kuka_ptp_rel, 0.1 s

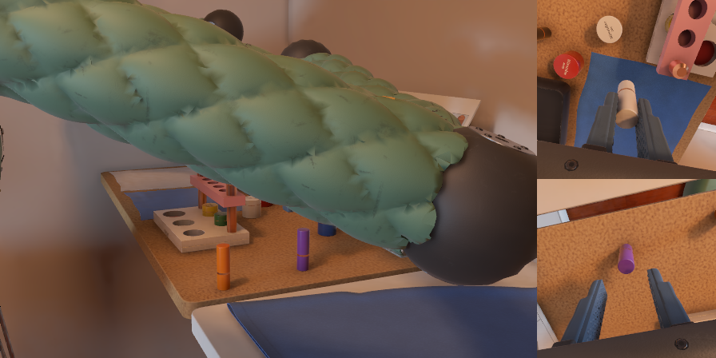R joints 65 34 -75 120 -108 101 -9, 611 -27 113, 0 0 -100, -100 -2 0, 42. L joints 48 64 -46 127 78 -104 -35, 604 344 175, 0 0 -100, -100 -2 0, 19. Torso joints 681. Base. Camera 203 -849 354, 38 90 -22, 92 -39 0

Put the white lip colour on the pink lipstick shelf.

L: PTP_REL {A1 2.18, A2 -1.03, A3 -2.81, A4 1.18, A5 0.22, A6 0.23, A7 2.83}
L: GRIP(14.3)
